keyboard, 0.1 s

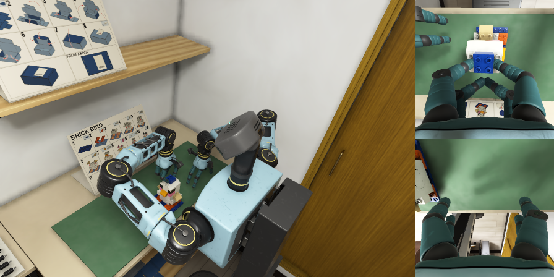R 92 937 951, 0 100 0, 61 0 79, 112, tips 19 -66 131, 19 66 131, -19 66 131, -19 -66 131. L -60 874 866, 9 100 -1, -60 5 -80, 24, tips 19 18 129, 19 -22 131, -19 -5 127, -19 5 127. Base. Camera 1027, 8 59 80, 99 -14 0

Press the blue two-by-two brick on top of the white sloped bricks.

L> j1 x15
